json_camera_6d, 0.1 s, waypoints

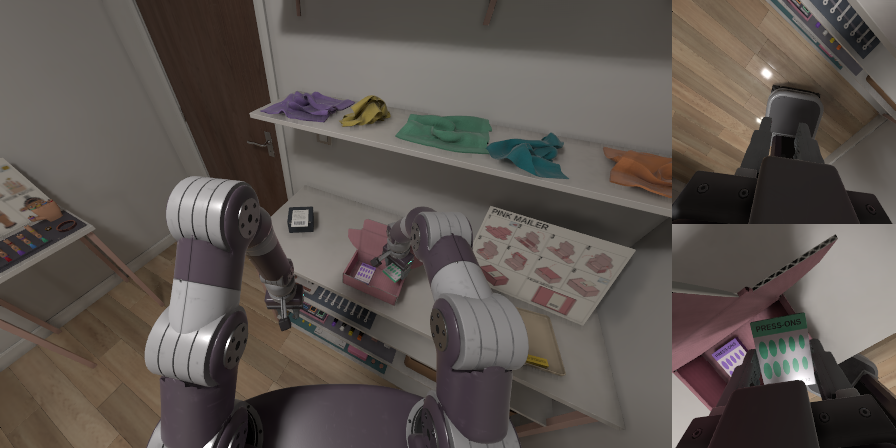R 220 163 884, 15 62 77, 63 54 -56, 61. L -135 261 721, 0 69 72, 100 -1 1, 30. Base. Camera 858, 0 -72 -70
{"right": {"position": [0.220, 0.163, 0.884], "rotation": [0.763, -0.565, 0.313, 0.629, 0.539, -0.560], "gripper": 0.061}, "left": {"position": [-0.135, 0.261, 0.721], "rotation": [-0.014, -0.724, 0.689, 1.000, -0.012, 0.007], "gripper": 0.030}, "base": [0.000, 0.000, 0.000]}

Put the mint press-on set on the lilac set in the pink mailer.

{"right": {"position": [0.189, 0.153, 0.900], "rotation": [0.672, -0.641, 0.371, 0.728, 0.482, -0.488], "gripper": 0.057}, "left": {"position": [-0.134, 0.261, 0.721], "rotation": [-0.016, -0.731, 0.683, 1.000, -0.016, 0.005], "gripper": 0.030}, "base": [0.000, 0.000, 0.001]}
